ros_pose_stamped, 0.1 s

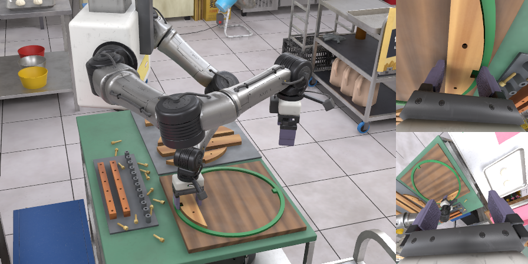R 533 -320 1281, 0 0 -100, 0 -100 0, 94. L 254 -145 884, 0 0 -100, -92 -38 0, 64. Base. Camera 413 -1538 1982, -8 86 -51, 99 10 1
right_pose: {position: {x: 0.5326, y: -0.3202, z: 1.2810}, orientation: {x: 1.000, y: 0.000, z: 0.000, w: 0.000}}
right_gripper: {position: 0.0940}
left_pose: {position: {x: 0.2541, y: -0.1452, z: 0.8843}, orientation: {x: 0.831, y: -0.556, z: -0.002, w: 0.001}}
left_gripper: {position: 0.0640}
base: {forward: 0.0000, left: 0.0000, turn_left: 0.000}

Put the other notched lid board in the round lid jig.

right_pose: {position: {x: 0.5326, y: -0.3202, z: 1.2812}, orientation: {x: 1.000, y: 0.000, z: 0.000, w: 0.000}}
left_pose: {position: {x: 0.2542, y: -0.1447, z: 0.8913}, orientation: {x: 0.830, y: -0.558, z: -0.001, w: 0.001}}
left_gripper: {position: 0.0714}
base: {forward: 0.0000, left: -0.0002, turn_left: 0.000}
